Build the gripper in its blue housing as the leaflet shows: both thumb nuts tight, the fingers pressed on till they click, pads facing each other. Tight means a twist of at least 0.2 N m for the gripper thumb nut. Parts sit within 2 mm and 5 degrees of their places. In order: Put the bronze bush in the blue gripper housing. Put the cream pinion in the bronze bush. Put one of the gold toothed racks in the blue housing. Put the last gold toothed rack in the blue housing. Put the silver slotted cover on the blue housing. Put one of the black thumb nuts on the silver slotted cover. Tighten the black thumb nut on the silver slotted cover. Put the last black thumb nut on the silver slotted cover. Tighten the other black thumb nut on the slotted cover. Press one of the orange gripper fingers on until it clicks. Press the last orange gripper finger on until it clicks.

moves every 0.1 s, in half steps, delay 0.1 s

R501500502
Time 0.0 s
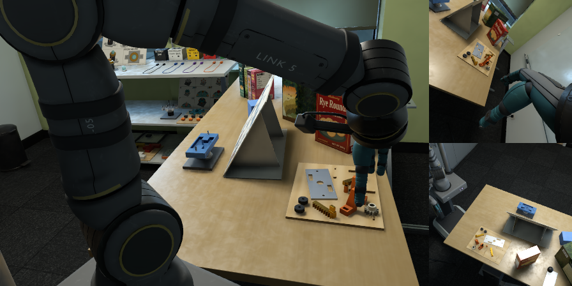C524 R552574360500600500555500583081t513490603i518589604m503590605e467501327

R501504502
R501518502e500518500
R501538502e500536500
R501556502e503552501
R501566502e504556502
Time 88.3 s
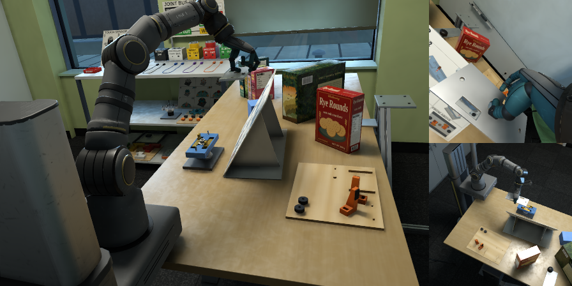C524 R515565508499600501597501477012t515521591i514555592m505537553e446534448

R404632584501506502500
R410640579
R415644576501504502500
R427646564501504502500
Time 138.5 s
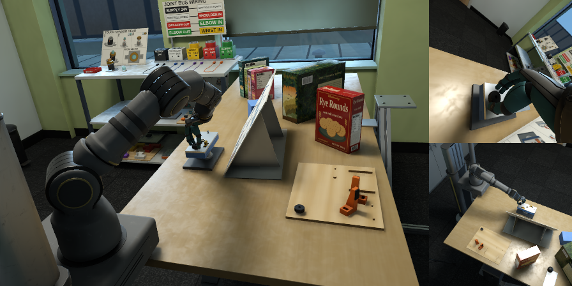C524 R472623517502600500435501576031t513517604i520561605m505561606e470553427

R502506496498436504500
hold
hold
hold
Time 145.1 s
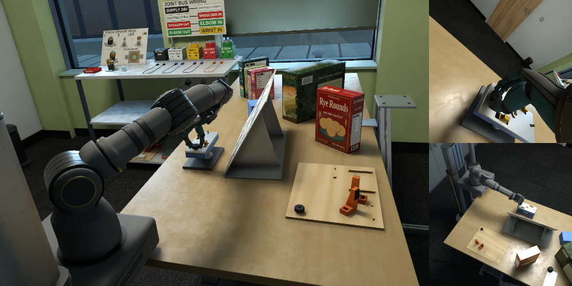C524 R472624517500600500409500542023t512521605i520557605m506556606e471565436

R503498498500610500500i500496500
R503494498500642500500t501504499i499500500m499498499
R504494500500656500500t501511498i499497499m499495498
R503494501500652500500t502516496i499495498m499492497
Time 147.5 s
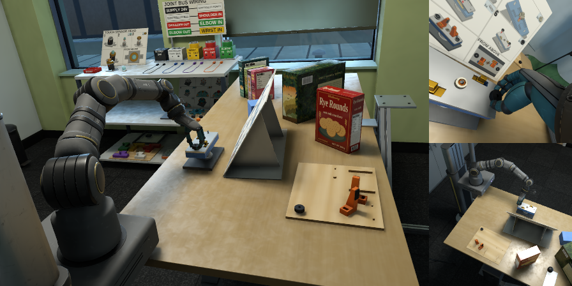C524 R472624517500600500582500443018t511523604i520555605m505554605e419560459

R500498500500448500500t500499500i500501500m500501500
R500494500500408500500t500498500i500502500m500502500
R500492500500374500500t500498500i500502500m500502500
R499494498500358500500t500496500i500504500m500504500
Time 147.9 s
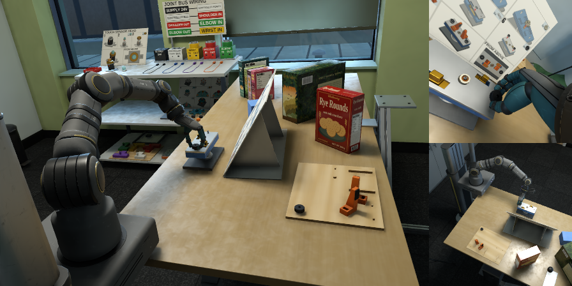C524 R472624517500600500592500462022t511521604i521556605m505556606e415554456

R499494498500354500500i500502500m500503500
R500496500500354500500t500498500i500502500m500503500
R501494502500360500500t501499500
R501494502501370502500t501500500
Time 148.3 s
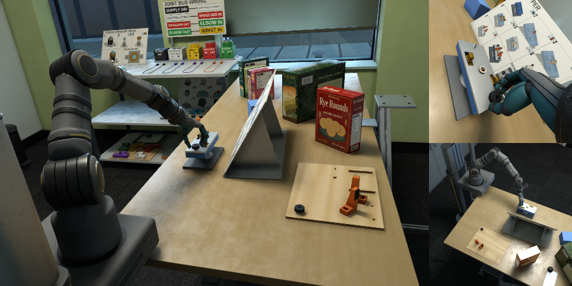C524 R472624517499600499593501538029t511518604i521559605m505560606e417538444

R503492501503384501500i499501500
R506490501503396501500
R507490500503398501500
R507490500503394501500
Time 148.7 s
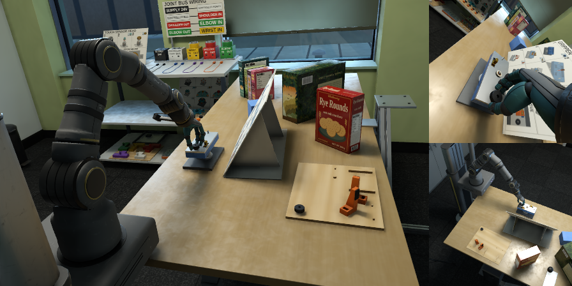C524 R471624517500600498549502587030t512518604i520561605m505561606e436532434

R507492500504382502500
R507494500505368504500
R507494500506360506500
R506496499506354506500
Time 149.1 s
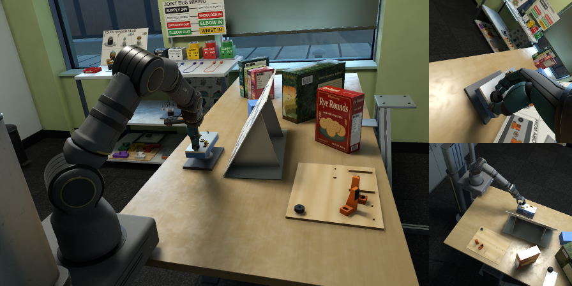C524 R471624517502600497489503599030t512518604i520561605m505561606e460540425

R506500499503354505500
R504504500500358504500
R503506498500394504500
R501506497499436503500
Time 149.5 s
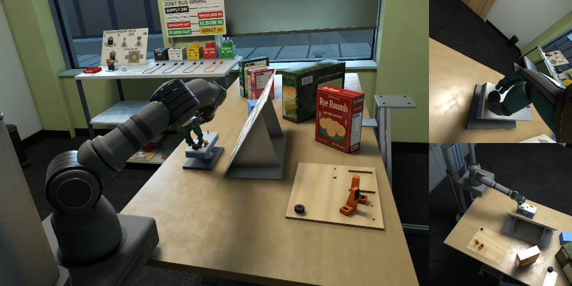C524 R472624517502600500422501562030t512518604i520561605m505561606e473561430

R501504494
R500500496498492501500
R501500497
hold
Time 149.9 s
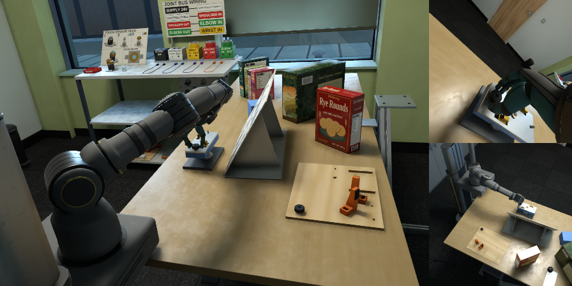C524 R472625517500600500408500538030t512518604i520561605m505561606e471568437

Rt501504500i500496500m501494499
R500498500500506500500
R500498500500512500500t500504500i500496500m500495500
R502500499500522500500t500504500i500496500m500495500
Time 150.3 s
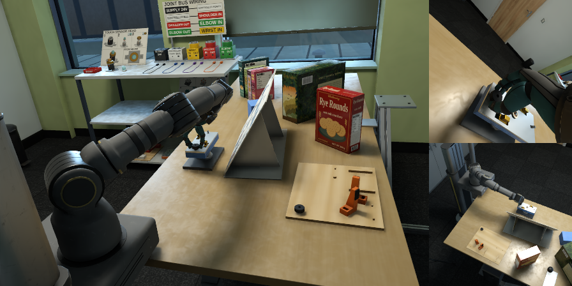C524 R472625517500600500408500539024t513521604i520557605m506556605e471568437

R502500499500548500500t500499500i500496500m500501500
R503500498500588500500t500498500i500496500
R503496498500626500500t501504499i500499500m500497499
R506494499500650500500t501511498i499497499m500493498
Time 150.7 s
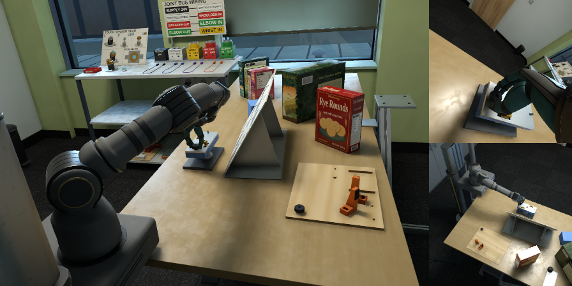C524 R472625517501600499424501564023t512520604i520555606m506556605e473562431

R504492500500654500500t502516496i499494498m499491497
R503494501500648500500
R503492501502636499500i499493498
R501492502503622498500t502514496
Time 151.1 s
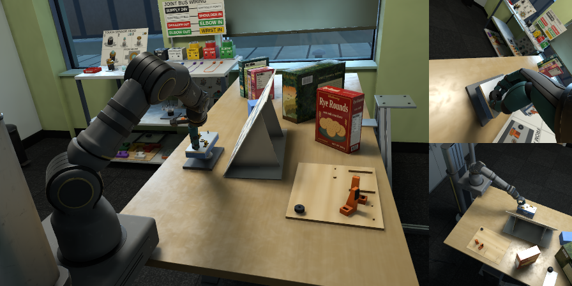C524 R472625517500600497494503600019t512523604i520555605m505554605e463542425

R501490502503612498500e341452559
R499492503503610498500e348478559
R499494503503616498500e357502561
R497496502502632496500
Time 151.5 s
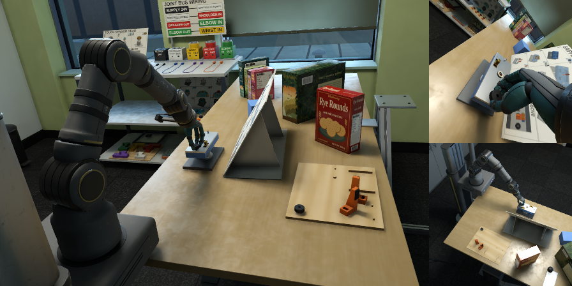C524 R472625517498600498554503584018t512523604i520555605m505554605e439532434

R497496502501648494500
R496498500500658493500
R496500500499662494500
R498500501499662494500
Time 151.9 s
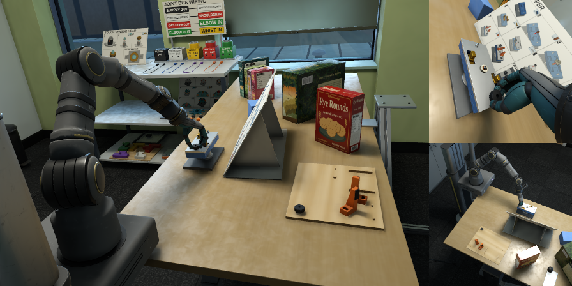C524 R472625517498600500598502521019t512523604i520555605m505554605e420538444

R500500500498652497500
R500500500498608497500
R500500500497560499500
hold
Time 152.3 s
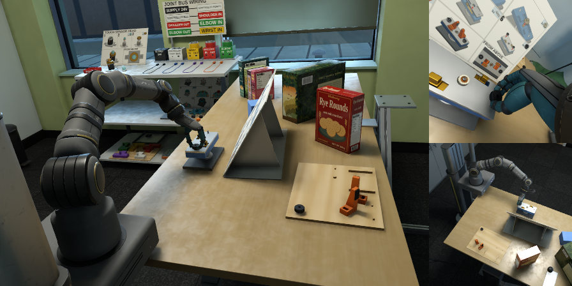C524 R472625517500600500586500449018t511523604i520554605m505554605e419555457

hold
R500500500500502500500
Rt504510498i499496499m501495499
hold
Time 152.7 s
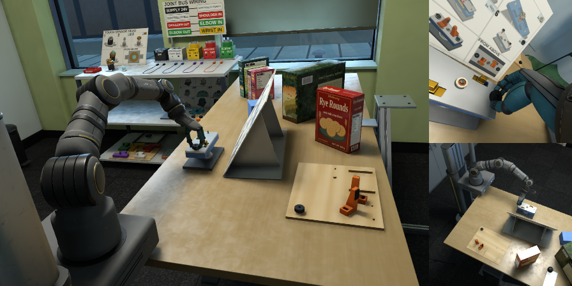C524 R472625517500600500583500444019t511523604i520554605m505554605e421558459

R500500500t503509498
R500500500500498500500t501505499i500498499m500497499
R498500501500494500500t499500500i500499500m499500500
R498498501500464500500t500499500i500501500m499501500
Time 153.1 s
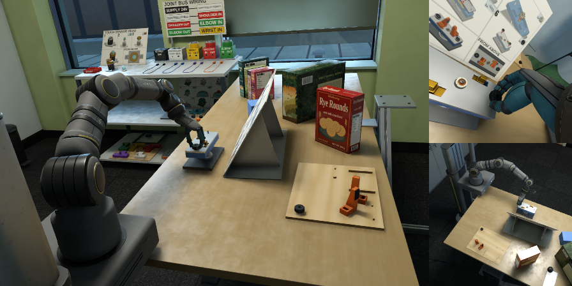C524 R472625517500600500583500444020t511522604i520555605m505555606e421558458

R497496499500424500500t500498500i500501500m499501500
R497494499500386500500t500498500i500502500m500502500
R499494498500364500500t500497500i500503500m500503499
R500494500500356500500i500503500m500503499
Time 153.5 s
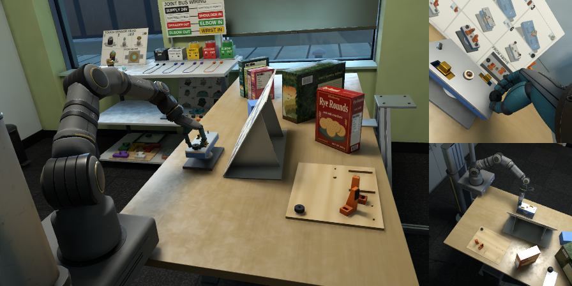C524 R472624517500600500598500481024t511520604i520557605m505557606e417550454

R500494500500354500500i500503500m500503500
R501494502501358502500t501499500
R503496501501364502500
R506494501503376501500m501501500
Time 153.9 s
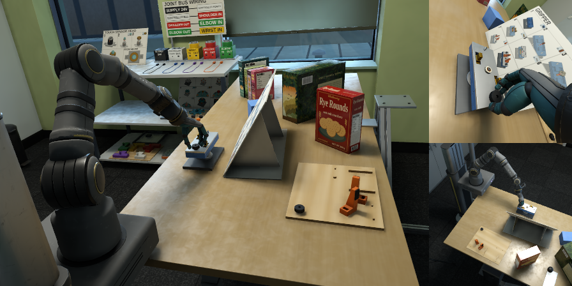C524 R471624517499600499583502556029t512518604i520560605m505560605e421536442

R506492501503390501500
R506490501503398501500
R507490500503398501500
R507492500504388502500
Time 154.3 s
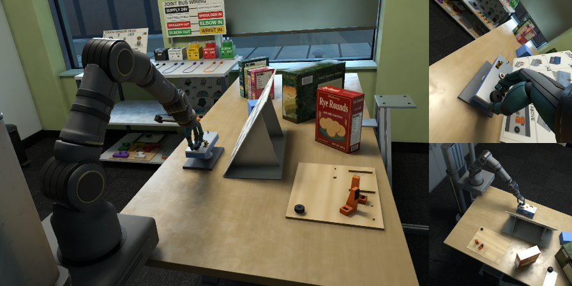C524 R471624517500600497535502594030t512518604i520560605m506561605e441532432

R507494500505374504500
R507494500506364506500
R509494499506358506500
R506498499503354505500
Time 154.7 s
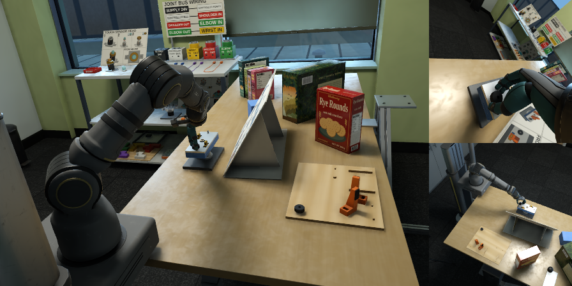C524 R471624517502600498468502595030t512518604i520561605m506561605e466544423

R506502499503354505500
R503506498500378504500
R502506496499420506500
hold
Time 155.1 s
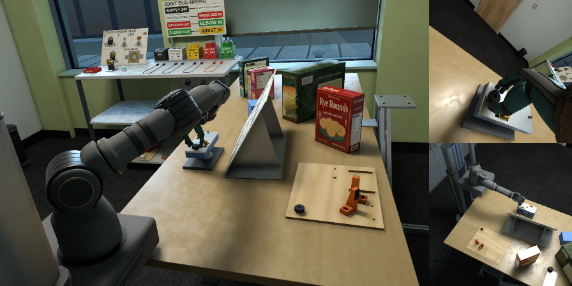C524 R472624517501600501412501548030t512518604i520561605m506561605e474565432

hold
hold
R502500499
hold
hold
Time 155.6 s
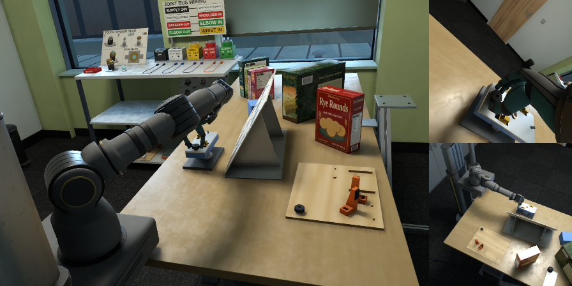C524 R472625517500600500408500538030t512518604i520561605m506561605e472569437

R500500500500504500500t501502500i500497500m500497500
R500500500500510500500t501504500i500495500m500495500
R500500500500518500500i500495500m500495500
R502500499500534500500t500504500i500494500m500495500
R502498499500572500500t500499500i500494500m500495500
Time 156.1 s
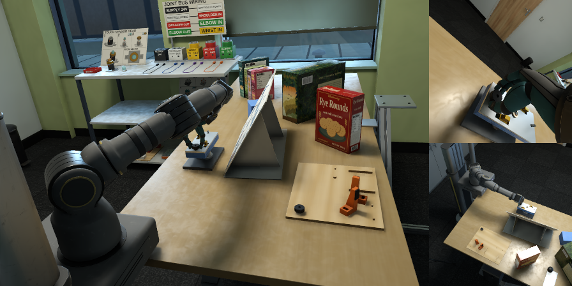C524 R472625517500600500410500544023t513521604i520556606m506556605e473567434

R503498498499612498500t500502500i499499500m500499500
R503494498499642498500t501508498i499497498m500497498
R504494500500654500500t502514496i498495497m499495497
R504492500502648499500t502514496i499493497m499494497
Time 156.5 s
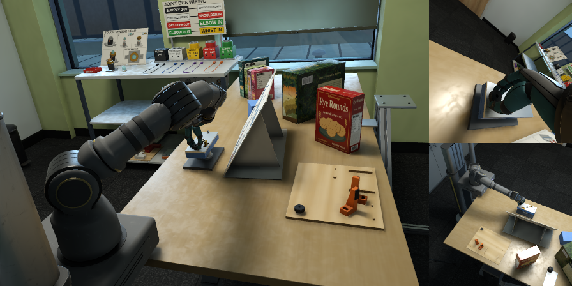C524 R472625517501600498439502580021t512521604i520555606m506555605e473556425

R503492501502636499500t502514496i499492498m499494498
R501490502503624498500m500494498
R502490503503612498500
R499490503503608498500e342464560
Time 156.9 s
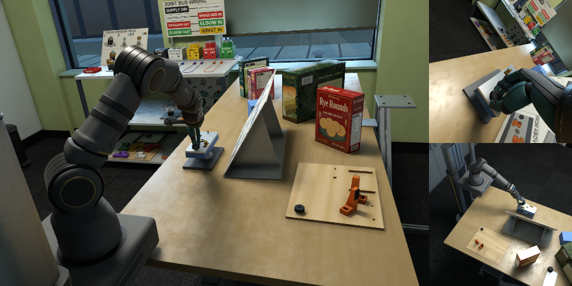C524 R472625517500600497512503599018t512523604i520554605m505554605e455537427

R499492503503610498500e354488560
R499494503502620496500
R497496502501636494500
R497498502501650494500
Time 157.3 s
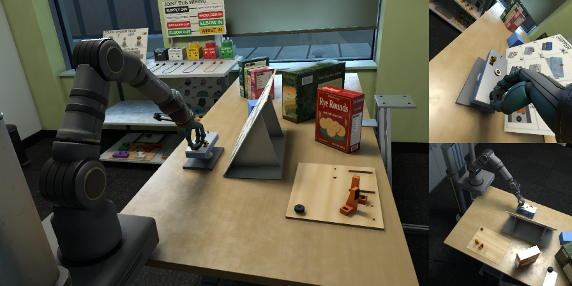C524 R472625517497600499566503575019t512523604i521554605m505554605e432533437

R496500500499660494500
R494500499499644494500
R494502499498614497500
R496500500498582497500
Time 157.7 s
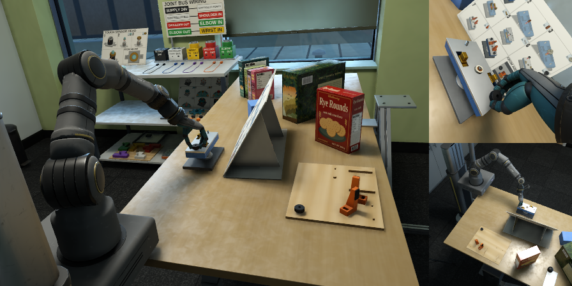C524 R472625517499600501600501502019t512523604i521554605m505554605e419542449

R498500501497564499500
R498500501497556499500
R500500500498554501500
R500500500498544501500
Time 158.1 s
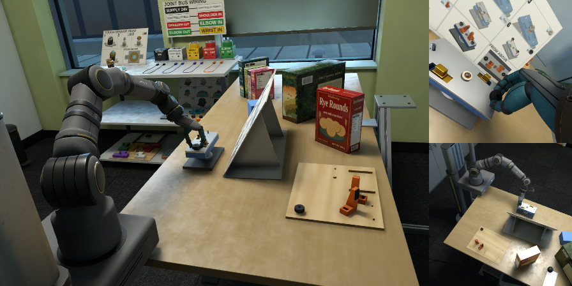C524 R472625517500600500592500461018t512523604i521554605m505554605e419552455

R500500500498528501500
hold
hold
Rt504513497i498492498
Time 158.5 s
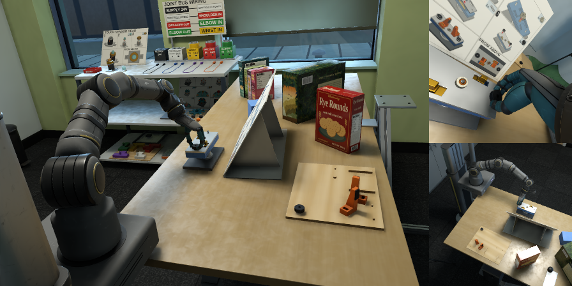C524 R472625517500600500583500444018t512523604i521554605m505554605e422557458

hold
Rt503510497i499494498m500495498
R500500500500496500500t500503499i500498499m500498499
R500500500500486500500t499499500i501500500m500501500
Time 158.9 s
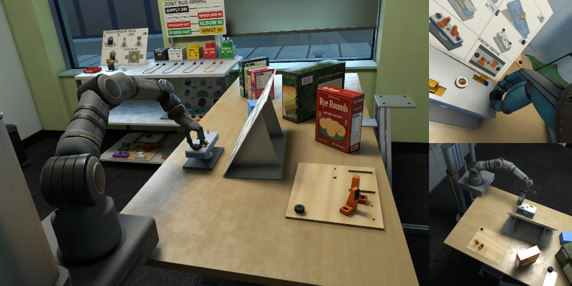C524 R472625517500600500583500444019t513523604i520555605m505554605e422558458

R500496500500450500500t499499500i500501500m500501500
R497494499500410500500t499498500i500502500m500502500
R499492498500378500500t500498500i500502500m500502500
R499494498500362500500t500496500i500503500m500503500
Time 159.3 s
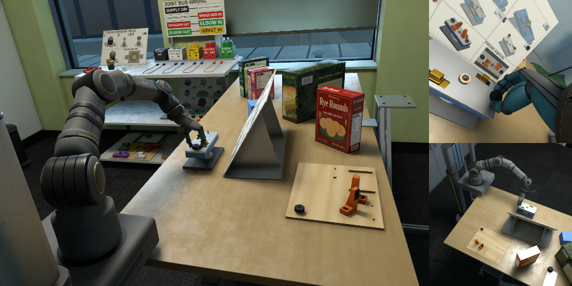C524 R472625517500600500592500462023t512521604i521556605m505557605e419552456

R500494500500356500500t500497500m500503500
R501494502501356502500t500498500i499503500
R501494502501364502500
R503496501503374501500t501500500m500501500
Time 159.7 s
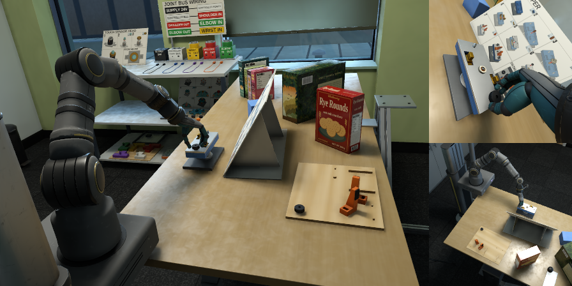C524 R472624517499600499593501536029t512518604i521559605m505560605e420537444

R503494501503386501500
R506494501503398501500
R506492501503402501500
R508490502503402501500
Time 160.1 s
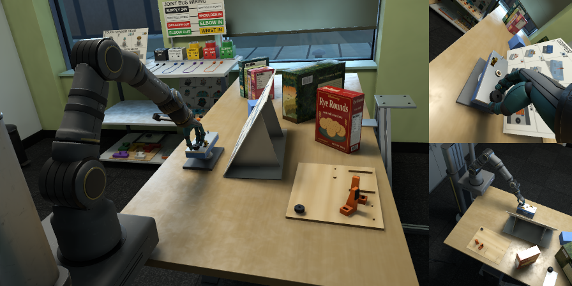C524 R471624517500600498551502586030t513518604i520561605m505561605e436532434

R507492500504392502500e673572426
R507492500505378504500
R507494500505368504500
R508496502506362506500
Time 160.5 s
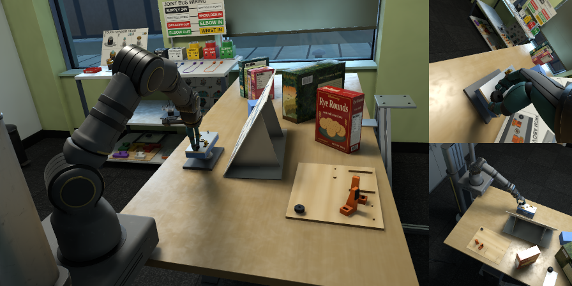C524 R471625517501600497496503600030t513518604i520561605m505561605e461540424

R507502500503386505500
R506506499503426505500
hold
hold
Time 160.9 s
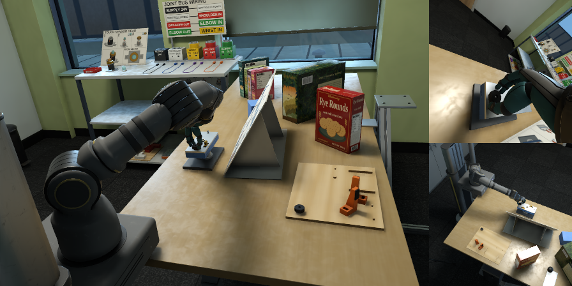C524 R472625517501600500435500576030t513518604i520561605m505561605e476561425

hold
hold
R500498500498504501500t500502501i500496500m500497500
R500498500498510501500t500504501i500494500m500495500
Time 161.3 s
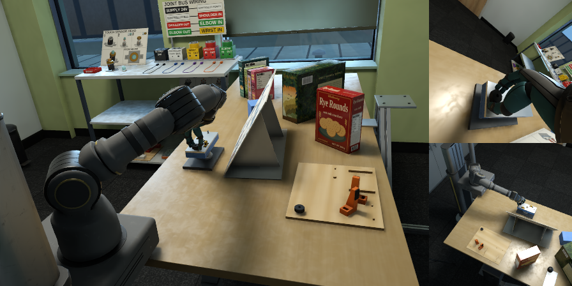C524 R472625517500600500433500574030t513518604i520561605m505561605e476561425

R500498500498518501500m500495500
R502498499500534500500t500505500i500494500m500495500
R504494500500572500500i500499500m500495500
R504492500499608498500t500504499i500498499m500499499
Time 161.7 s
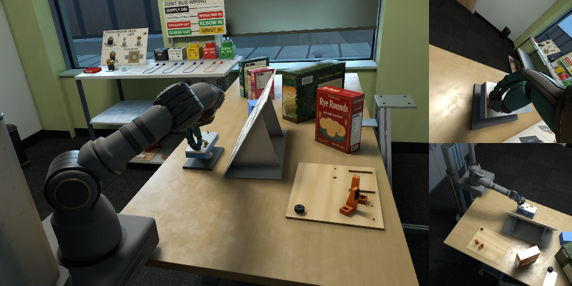C524 R472625517500600500442500581021t512521605i520555606m505555606e475559424

R503492501499630498500t501509497i499495498m500497498
R501494502499634498500t502514496i498491498m500495498
R501492502502624499500t503515496i498491498m500494498
R501490502503612498500t503515496
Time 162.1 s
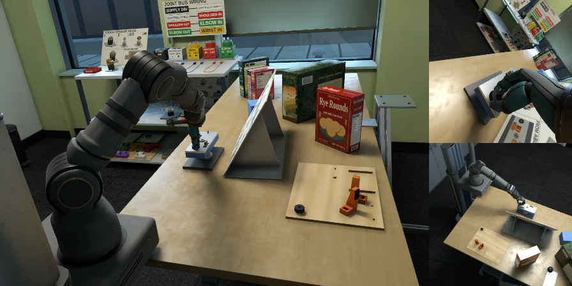C524 R472625517500600497505503600019t511523604i520555605m505554605e462541424

R499492503503608498500t504515496e345460561
R499492503503610498500
R498494501503622498500
R497496502502636496500
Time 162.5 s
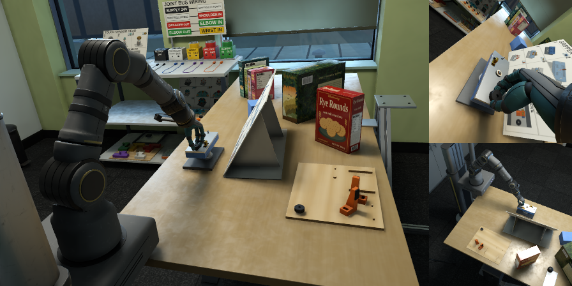C524 R472625517498600499560502580019t511523604i520555606m505554605e438533434

R496498500500650496500
R496500500499658494500
R497500499497662495500t507515496m499493497
R499500503497662495500
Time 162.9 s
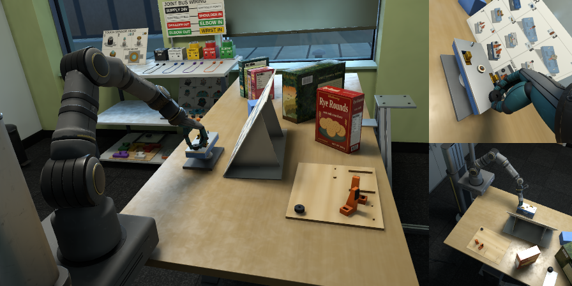C524 R472625517498600501599502512018t507524604i520554606m505554605e422538445

R500500500500490500500t512515496i499492497m500495498
hold
Rt514517496i499494498
hold
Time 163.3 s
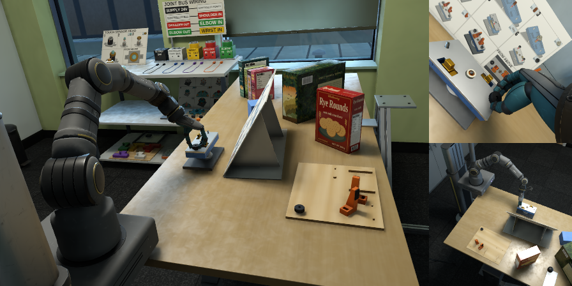C524 R472624517499600502600501492019t511521605i520552605m505552604e421545451

hold
R498500504497490499500t504515496i499493498m500498499
R497500507496484498500t501506498i499497499m500499499
R497498507496456498500t499499500i500500499m500500499
